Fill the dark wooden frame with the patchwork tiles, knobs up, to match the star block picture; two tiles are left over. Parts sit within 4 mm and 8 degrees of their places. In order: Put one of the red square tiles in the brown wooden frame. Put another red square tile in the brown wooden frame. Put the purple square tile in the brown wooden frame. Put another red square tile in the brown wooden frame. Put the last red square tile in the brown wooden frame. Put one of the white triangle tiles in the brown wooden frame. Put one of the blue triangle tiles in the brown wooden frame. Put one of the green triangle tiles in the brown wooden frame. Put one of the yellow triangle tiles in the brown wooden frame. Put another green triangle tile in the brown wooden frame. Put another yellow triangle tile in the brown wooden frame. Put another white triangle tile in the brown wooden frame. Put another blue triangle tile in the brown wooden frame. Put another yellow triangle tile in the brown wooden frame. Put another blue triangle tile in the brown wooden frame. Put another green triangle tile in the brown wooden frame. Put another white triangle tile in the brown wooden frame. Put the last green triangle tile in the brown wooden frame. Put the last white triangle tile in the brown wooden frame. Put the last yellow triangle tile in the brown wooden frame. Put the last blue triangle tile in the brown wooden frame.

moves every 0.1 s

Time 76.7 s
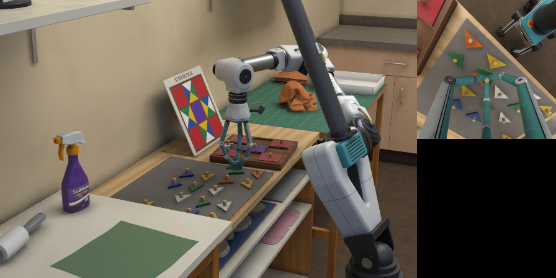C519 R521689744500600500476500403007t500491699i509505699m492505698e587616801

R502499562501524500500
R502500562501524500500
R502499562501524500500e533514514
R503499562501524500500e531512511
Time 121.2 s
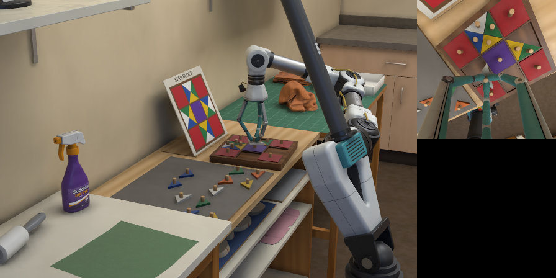C519 R540690805500600499599500515007t500489698i507504698m492505698e624645816

R520498569501476500500
R520499569502478500500
R519502569501482500500
R517508560501487500500
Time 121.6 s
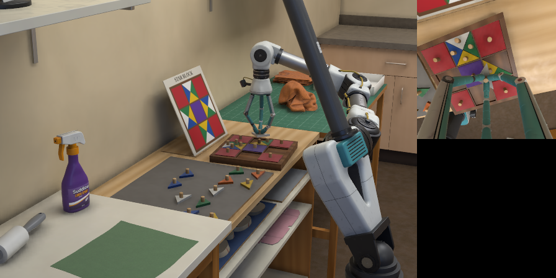C519 R546690829500600499592500539007t500489698i507504698m492505698e629647815

R513516545
R508520527
R504518512
R501512503
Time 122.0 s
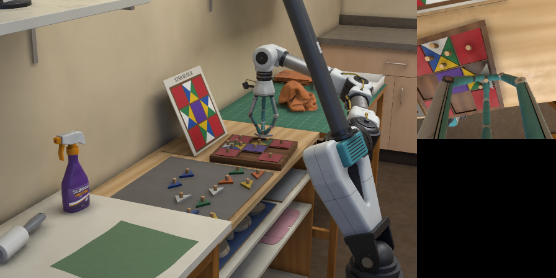C519 R549696841500600499590500544007t500489698i507504698m492505698e631649816

hold
R500501499501500500500
hold
hold
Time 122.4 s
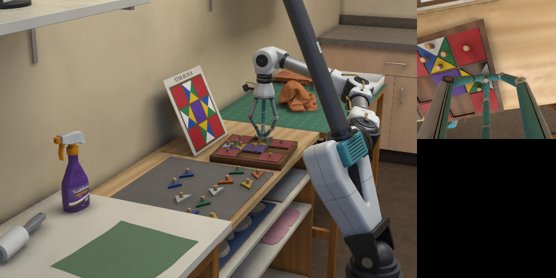C519 R549698841500600500590500544007t500489698i507504698m492505698e631650816

Rt500511496m512492495
hold
hold
R500498498
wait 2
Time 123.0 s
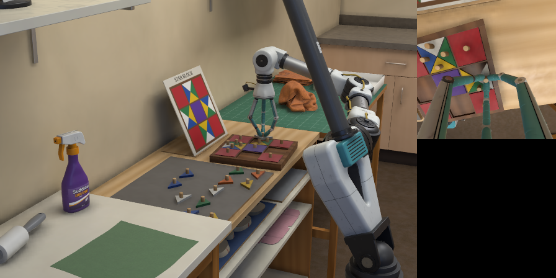C519 R549697841500600500590500544007t500489698i507504698m492505698e631650816

hold
R499499499501500501500
R499502499
R500506499
R501506499
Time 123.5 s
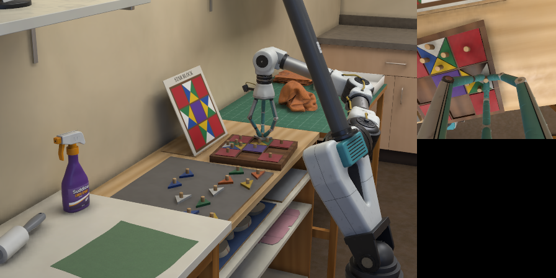C519 R549698841499600501590500544007t500489698i507504698m492505698e632650815

R502504500
R502502500
hold
R501500499
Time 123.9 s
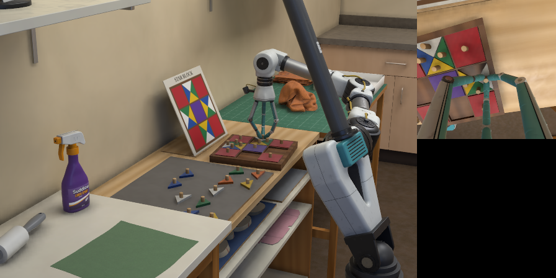C519 R549700842499600501590500544007t500489698i507504698m492505698e632651815

hold
R500499499
hold
hold
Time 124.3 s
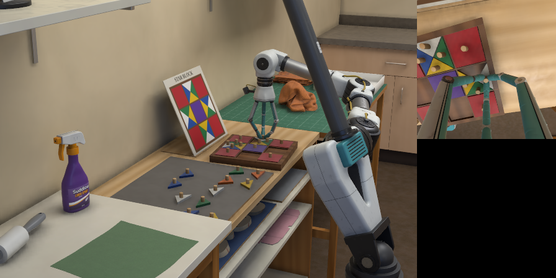C519 R549700842499600501590500544007t500489698i507504698m492505698e632651815

Rt500505498i494496497m506496497
Rt500501500i500500501m501500500
Rt500499500i501501500m499500500
Rt500498500i501501500m499501500
R500498499t500498500i502501500m498501500
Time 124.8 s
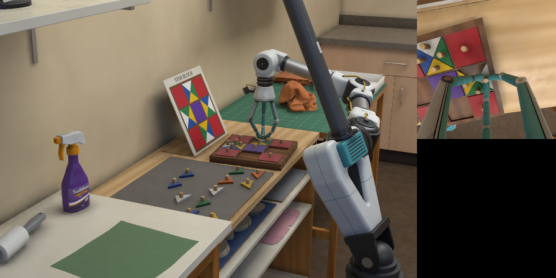C519 R549700842499600501590500544011t500487698i509505698m490506698e632651815

R500496499t500497500i502501500m498501500
R500488498t500491501i510506501m491505501
R499479496t500491501i510506501m491505501
R492472486500503500500i509505501
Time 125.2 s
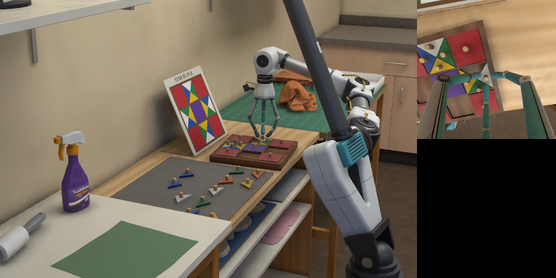C519 R549697842499600501590500544031t500478699i518511700m482511699e632650815

R482471474500508500500i504502500m496502500e483487501
R471478460500514500500t500499501m498501500
R463486449500518500500
R459493444500521500500
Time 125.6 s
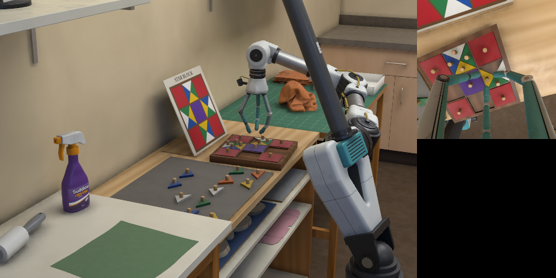C519 R541690832499600501594500533035t500476700i521512699m479512699e625646816

R457497441499522500500
R456498441499522500500e460491500
R457499441499522500500e458489498
R457499442500522500500e457488496
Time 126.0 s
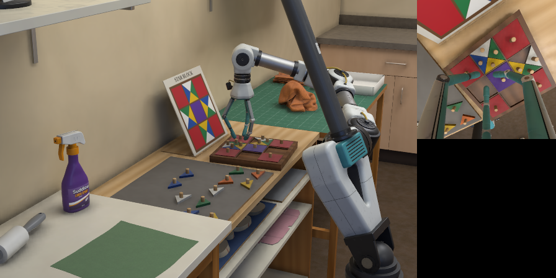C519 R525690810500600501600500506035t500476700i521512699m479512699e613643816

R457498441500523500500
R457498441500523500500
R457499441499523501500
R457499442499522501500
